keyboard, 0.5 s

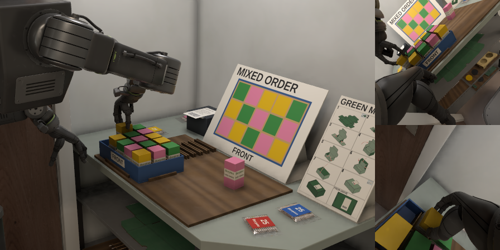R -205 567 1644, 2 100 -5, -57 5 82, 37, tips 12 13 104, 20 63 106, 5 63 105, -8 34 50, -18 34 45. L -353 625 1468, -6 100 -5, -88 -8 -48, 81, tips 13 10 103, 18 -89 104, 3 -90 105, -11 -90 102, -24 -88 86. Base. Camera 678, 0 33 94, 100 0 0

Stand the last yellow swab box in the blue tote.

R> f9 x15 thumb -1 -2 0 middle 0 1 0
